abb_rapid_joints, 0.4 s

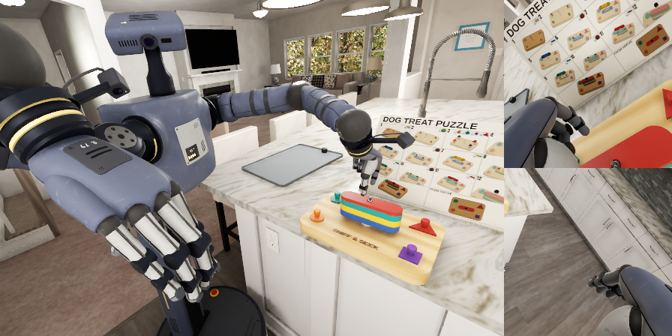R joints 45 124 -29 122 113 -58 14, 366 -440 1233, 0 0 -100, 100 0 0, 96, tips 15 -12 123, 21 106 124, 4 106 125, -13 107 122, -28 104 102. L joints 96 8 -100 71 70 -107 127, 613 75 1065, 1 0 -100, -38 -93 0, 36, tips 14 -12 124, 14 -82 125, 6 -44 67, -10 -42 58, -22 -41 52. Torso joints 757. Base. Camera 540 -584 1409, -35 85 -40, 94 34 -9
T_ROB_R: MoveAbsJ [45.0,124.2,-28.9,122.2,112.6,-58.2,14.4], vmax, fine, tool0;
T_ROB_R: g_MoveTo 96.0;
T_ROB_R: Set_thumb [14.9,-12.0,123.1];
T_ROB_R: Set_index [21.1,105.6,124.2];
T_ROB_R: Set_middle [3.9,106.3,125.3];
T_ROB_R: Set_ring [-12.5,106.7,121.6];
T_ROB_R: Set_little [-28.2,104.4,102.2];
T_ROB_L: MoveAbsJ [96.5,7.7,-99.8,71.1,70.0,-107.1,127.3], vmax, fine, tool0;
T_ROB_L: g_MoveTo 35.8;
T_ROB_L: Set_thumb [14.4,-11.8,124.5];
T_ROB_L: Set_index [14.5,-81.6,125.3];
T_ROB_L: Set_middle [6.3,-43.7,66.7];
T_ROB_L: Set_ring [-10.4,-42.0,57.7];
T_ROB_L: Set_little [-22.0,-40.8,52.2];
Set_torso [756.8];
Set_base [0.0,0.0,0.0];

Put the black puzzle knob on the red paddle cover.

T_ROB_R: MoveAbsJ [45.2,124.2,-29.4,122.4,112.4,-57.8,14.4], vmax, fine, tool0;
T_ROB_L: MoveAbsJ [107.0,18.5,-112.2,81.7,83.9,-103.9,137.1], vmax, fine, tool0;
T_ROB_L: g_MoveTo 37.1;
T_ROB_L: Set_thumb [14.5,-10.8,124.5];
T_ROB_L: Set_index [14.5,-82.3,125.3];
T_ROB_L: Set_middle [6.3,-43.9,74.0];
T_ROB_L: Set_ring [-10.4,-39.8,65.9];
T_ROB_L: Set_little [-20.9,-39.4,59.4];
Set_torso [758.9];
Set_base [-0.1,0.1,0.0];
